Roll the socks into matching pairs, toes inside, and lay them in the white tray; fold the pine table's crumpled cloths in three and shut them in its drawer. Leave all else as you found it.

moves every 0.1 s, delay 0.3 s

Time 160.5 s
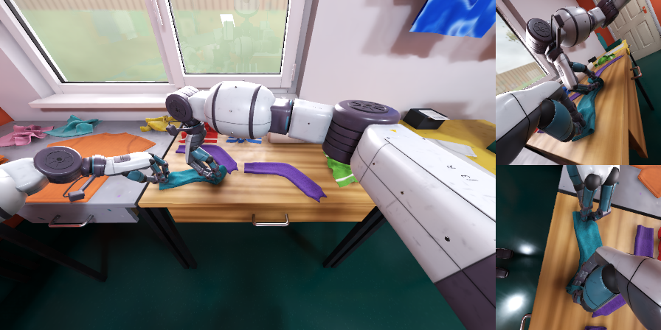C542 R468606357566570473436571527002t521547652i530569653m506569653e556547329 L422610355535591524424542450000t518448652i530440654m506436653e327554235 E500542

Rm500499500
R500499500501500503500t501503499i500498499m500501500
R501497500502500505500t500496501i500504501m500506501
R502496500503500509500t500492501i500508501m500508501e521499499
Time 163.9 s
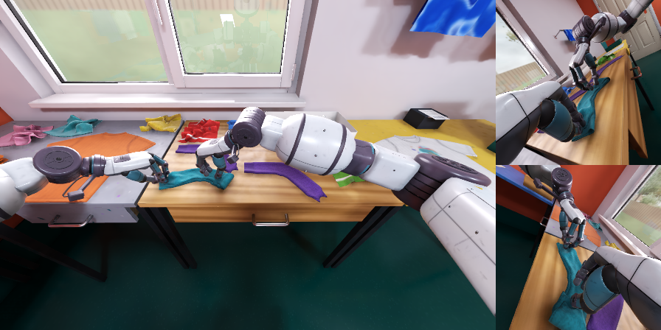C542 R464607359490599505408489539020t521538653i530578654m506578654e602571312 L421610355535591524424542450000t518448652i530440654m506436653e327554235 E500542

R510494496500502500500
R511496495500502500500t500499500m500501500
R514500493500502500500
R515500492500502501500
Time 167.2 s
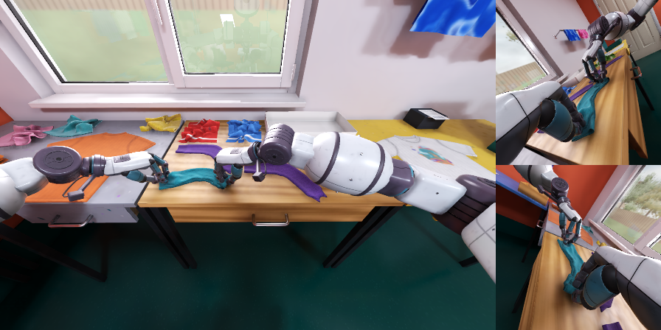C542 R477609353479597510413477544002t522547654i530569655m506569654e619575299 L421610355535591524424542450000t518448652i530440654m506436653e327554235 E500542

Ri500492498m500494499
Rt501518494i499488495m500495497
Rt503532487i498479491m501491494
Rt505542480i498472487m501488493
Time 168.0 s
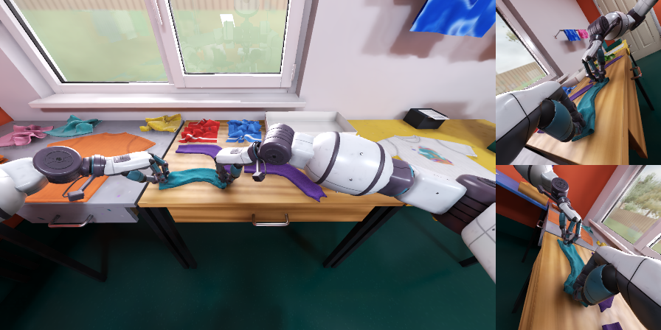C542 R477609353479597510413477544000t520549654i528566656m506564654e619575299 L422610355535591524424542450000t518448652i530440654m506436653e327554235 E500542

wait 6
R499499501500500498500
R497496502499500496500
R495493502497500494500
R494491503495501492500
R493489504495500490500
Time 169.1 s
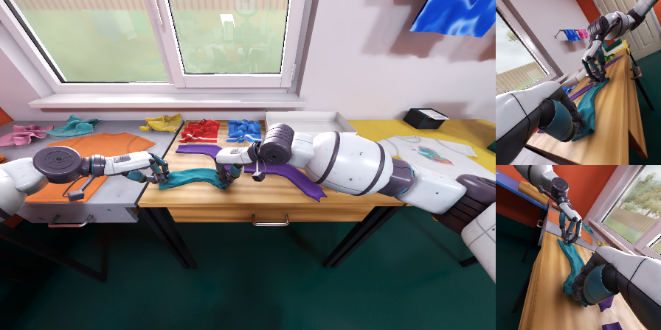C542 R477609354481598510413478544000t521549654i530566656m506563654e618574301 L421610355535591524424542450000t518448652i530440654m506436653e327554235 E500542

R492488505494500489500
R490488505494500488500
R489488505494500487500
R489488505493500486500e466471524
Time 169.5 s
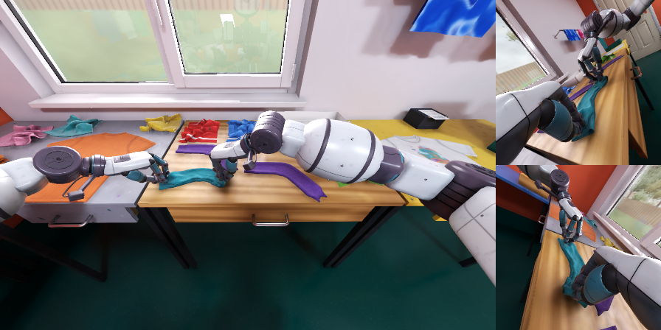C542 R475605355493600504411492545000t521549654i530565656m506563654e610567308 L421610355535591524424542450000t518448652i530440654m506436653e327554235 E500542

R488488506493500485500
R487490507493500485500
R487494506493500486500
R487497507493500486500
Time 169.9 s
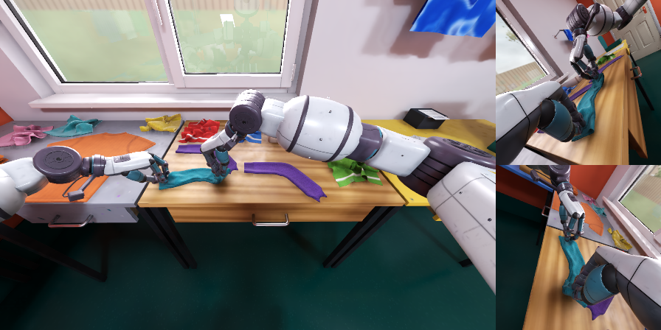C542 R472600356512599494412513545000t521550654i530565656m506563654e596556318 L421610355535591524424542450000t518448652i530440654m506436653e327554235 E500542

R486499507493499485500
R486500506494498486500
R486500506495497488500
R490502505496498491500 Lm501502499
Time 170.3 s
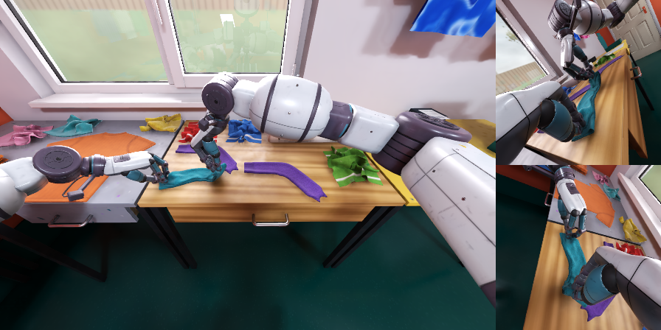C542 R468597358532593484417536542000t521550654i530565656m506563654e579549325 L421610355535591524424542450000t518448652i530440654m506436653e327554235 E500542

R492501504497499493500 L501502501
hold
hold
hold
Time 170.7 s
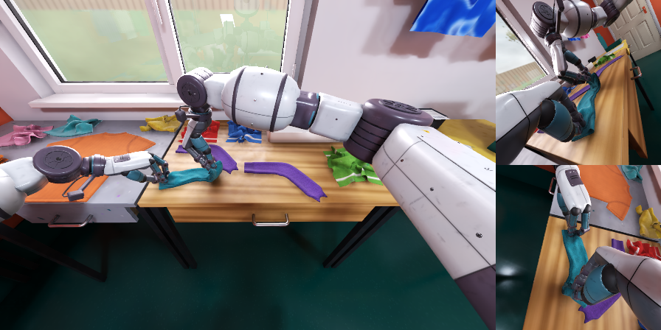C542 R464597360547586478423552536000t521550654i530565656m506563654e565545328 L422610355535591524424542450000t518448652i530440654m506436653e327554235 E500542

hold
hold
R497501501500499500500
R495502502
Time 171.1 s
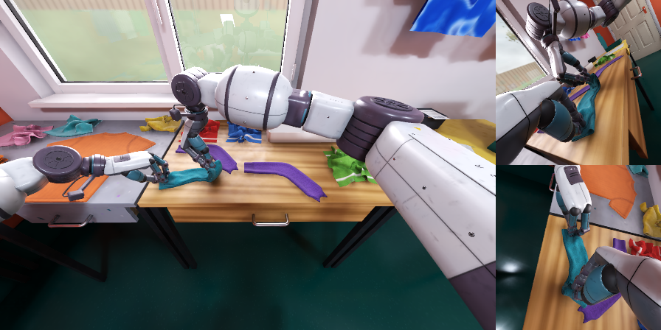C542 R463597361549584478424554536000t521550654i530565656m506563654e564545328 L422609355535591524424542450000t518448652i530440654m506436653e327554235 E500542

R493502503500498500500
R492503503
R491504504500498500500
R491505504500497500500e489498501
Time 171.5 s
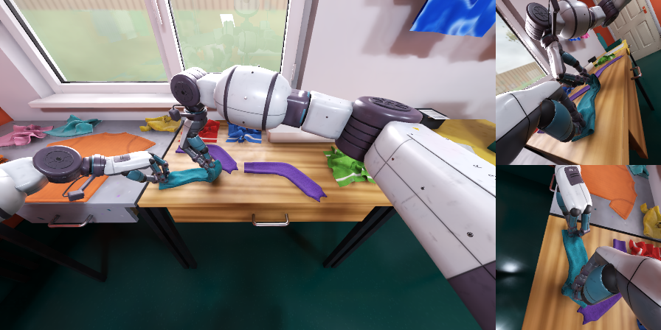C542 R462597361549584478423554535000t521550654i530565656m506563654e563545328 L422610355535591524424542450000t518448652i530440654m506436653e327554235 E500542

R491505504500497500500
R491505504501497502500
R493508503502497506500
R495509503504497510500
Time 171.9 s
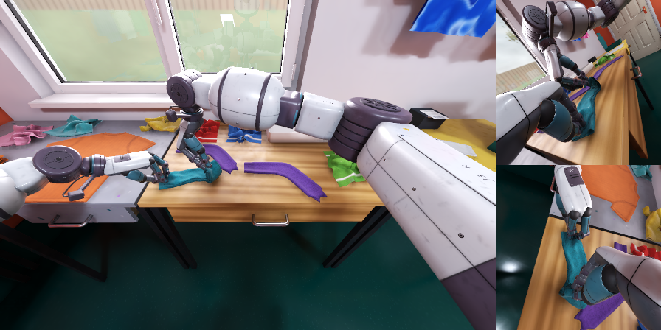C542 R459599362550584480422554533000t521550654i530565656m506563654e559545329 L422610355535591524424542450000t518448652i530440654m506436653e327554235 E500542

R497509503505497513500
R499509502505498515500
R501508501505499515500
R502507500505500514500
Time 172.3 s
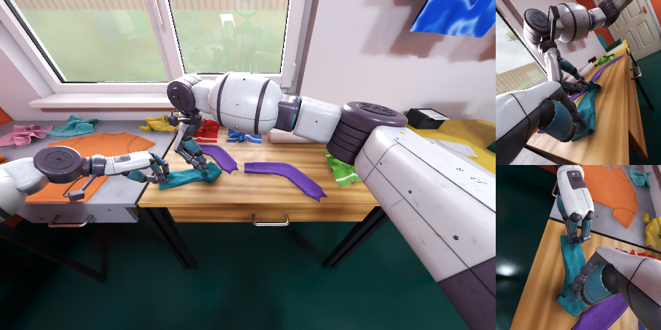C542 R455602364542590486416544531000t521550654i530565656m506563654e563550328 L422610355535591524424542450000t518448652i530440654m506435653e327554235 E500542

R503506499504500514500e530518491
R503506499504500514500
R503505500504500513500
R503505500503500511500
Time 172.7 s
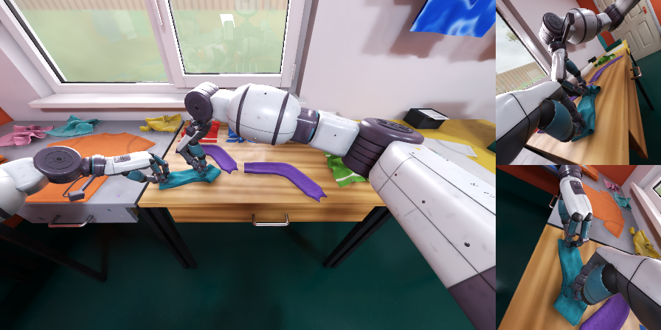C542 R454606365523597493408524532000t521550654i530565656m506563654e575558325 L422610355535591524424542450000t518448652i530440654m506435653e327554235 E500542

R502504500503500509500
R501503500502500506500
R501502500501500503500
hold
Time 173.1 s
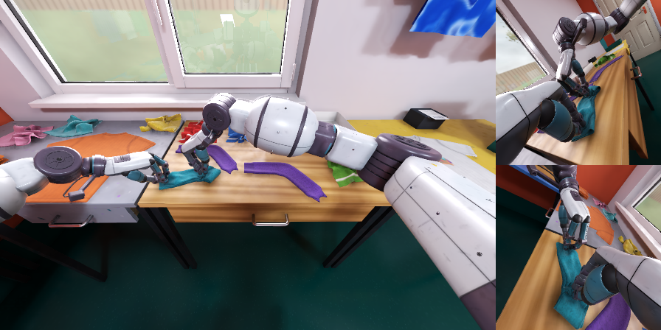C542 R455607365506600499406506532000t521550654i530565656m506563654e584566321 L422610355535591524424542450000t518448652i530440654m506435653e327554235 E500542

hold
hold
hold
R500502500
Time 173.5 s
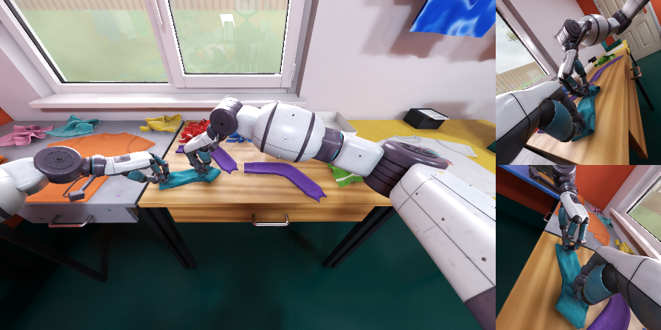C542 R455608364501600500405501532000t521550654i530565656m506563654e586567320 L422610355535591524424542450000t518448652i530440654m506435653e327554235 E500542

R500503500
R500504501
hold
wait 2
R500502500
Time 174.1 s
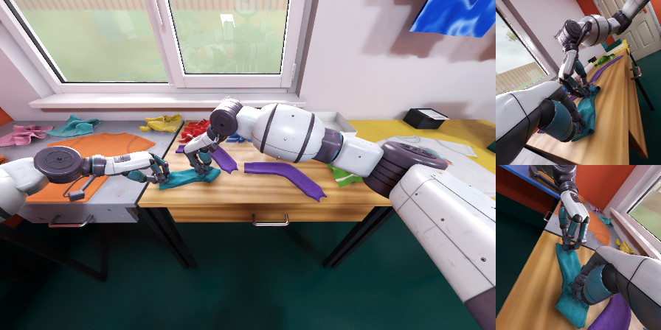C542 R455609365502600500405501532000t521550654i530565656m506563654e586567320 L422610355535591524424542450000t518448652i530440654m506435653e327554235 E500542

R500503500
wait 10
R500502501501500503500t505538482i499474488m501490495
R500502501502500508500t503523490i499486493m500498497
R500501501503500513500t501502497i500502498m500508500
R501501501504500515500t501491499i501513501m500512501
R501501500505500515500t501489500i500510500m500512502
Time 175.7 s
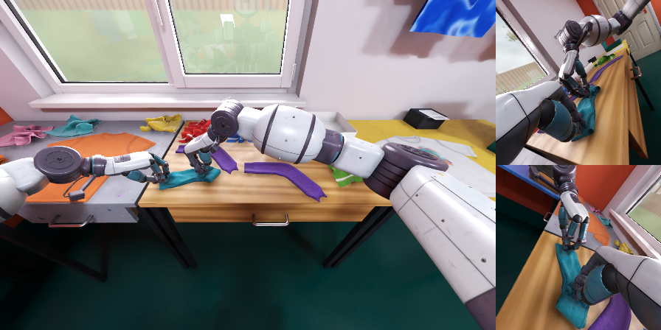C542 R454609365499600501405499532000t521550654i529565656m506563654e587568319 L422610355535591524424542450000t518448652i530440654m506435653e327554235 E500542

R502501500505500514500t501489501i500508500
R502501500504500514500t501491501i500501499m500502500
R503501500504500513500i500499500
R502501499504500512500
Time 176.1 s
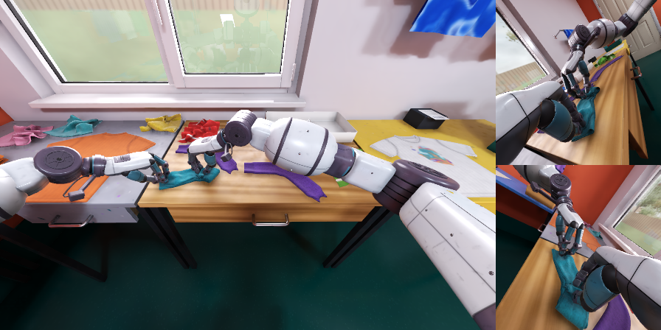C542 R453608365477597508408475531013t521543652i530576655m506576655e596579312 L422610355535591524424542450000t518448652i530440654m506435653e327554235 E500542

R502502500504500512500i500499500m500499500
R502502500504500512500
R503502500504500513500t500497501
R503503499504500513500
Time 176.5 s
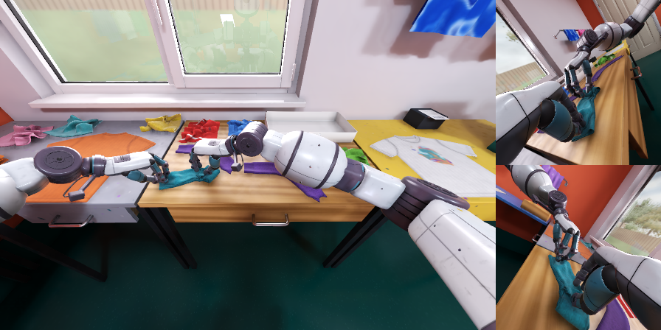C542 R454607365460591513414458529016t521539653i530576655m506576655e601587306 L422610355535591524424542450000t518448652i530440654m506435653e327554235 E500542

R503503499504500514500t500498501
R503502499504500514500t500498501
R504503500504500513500t500499501
R503503500503500511500t500499501
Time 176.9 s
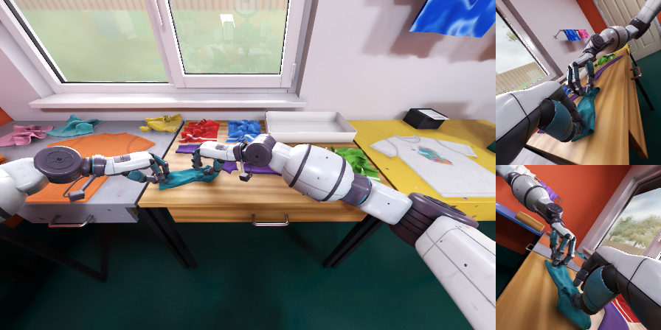C542 R454606365444581518423441526016t521539653i530575655m506575655e606594299 L422610355535591524424542450000t518448652i530441654m506435653e327554235 E500542

R502504500502501508500t500499501
R501504501502501505500t500499501
hold
hold
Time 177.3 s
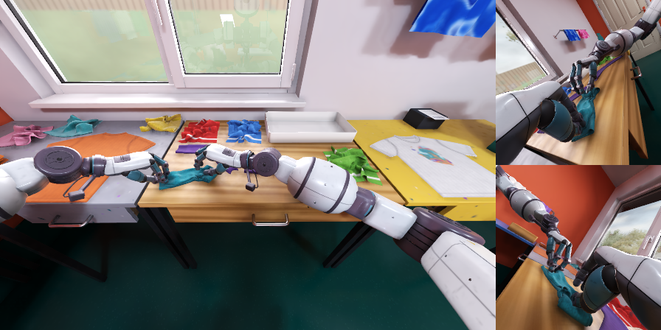C542 R455606364433571522433429523015t522540654i530575655m506575655e608600293 L422610355535591524424542450000t518448652i530441654m506435653e327554235 E500542

hold
R499504500t499497500
Rt499496500
hold
hold
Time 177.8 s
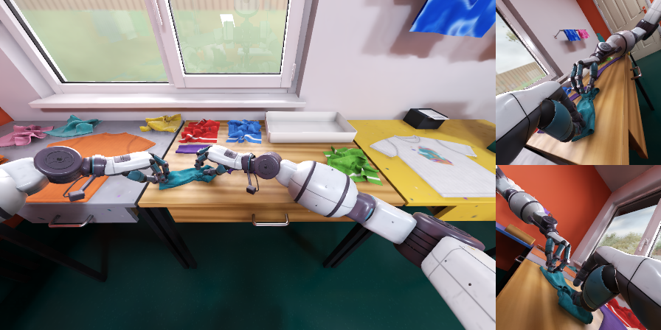C542 R455606364432569523435428522013t522542654i530575655m506575655e608602292 L422610355535591524424542450000t518448652i530441654m506435653e327554235 E500542

Rt499495501
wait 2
R499502501499500498500t499494501
R498501501498500496500
R498498501498500494500
R498497501497500492500e499482513
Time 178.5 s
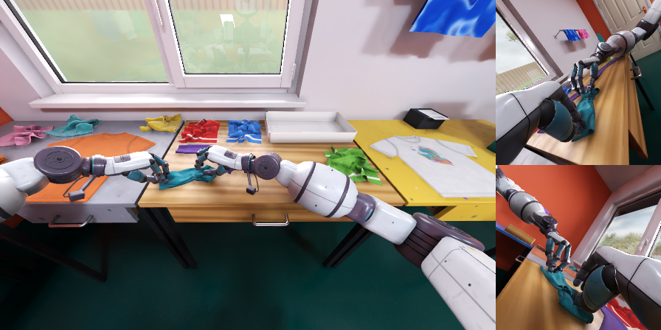C542 R455607364432569523434428522013t521542653i530575655m506575655e608602292 L422610355535591524424542450000t518448652i530441654m506435653e327554235 E500542

R497495502497501491500
R497493502497501490500
R497494501496500490500
R498494501496500491500t500499501
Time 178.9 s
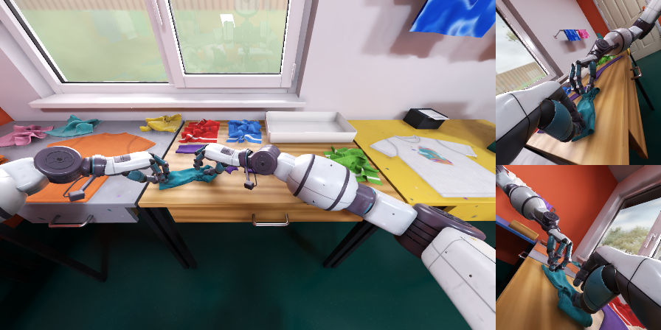C542 R454605365440577521427437525016t521538653i530575655m506575655e607595297 L422610355535591524424542450000t518448652i530441654m506435653e327554235 E500542

R498495501498501493500t501502500
R499496501499501495500t501504500
R499498501499500497500t501504499
hold
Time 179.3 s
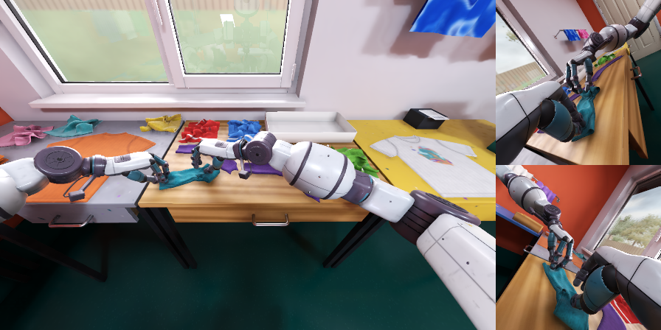C542 R454604365450585517420448529018t521537654i530575655m506575655e605590302 L422610355535591524424542450000t518448652i530441654m506435653e327554235 E500542

hold
hold
R499499500500500499500t500497500i500503500m500503500
R499498500499500498500t500493500i500507500m500507500
R498496500499500496500t500490500i500510500m500510500
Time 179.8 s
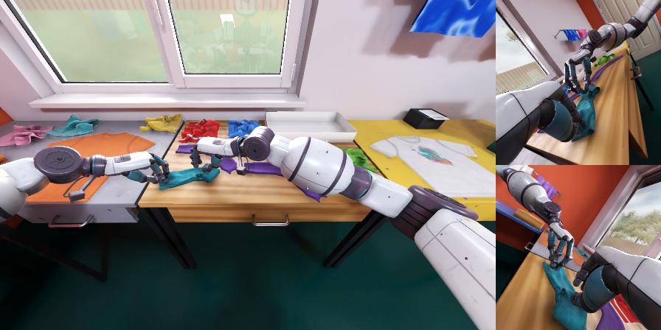C542 R454603365453587516418450529014t521541653i530575655m506575655e604589303 L422610355535591524424542450000t518448652i530441654m506435653e327554235 E500542

R497496500498500495500t500489500i500511500m500511500
R497495500498500494500t500489500i500511500m500511500
R498496500498500494500t500489500i500511500m500511500
R499496500498500493500t500488500i500511500m500511500
